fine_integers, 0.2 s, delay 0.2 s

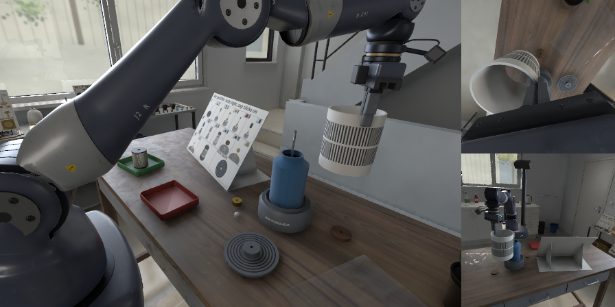R 652 -181 309, -1 0 -100, -75 -66 1, 4. Base. Camera 104 -372 438, 59 70 -40, 77 -64 3
65197,-18142,30891,28553,-12922,-122,401,0,0,0

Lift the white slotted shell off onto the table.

68492,-16254,21660,25692,-18018,-113,0,13,1,-1
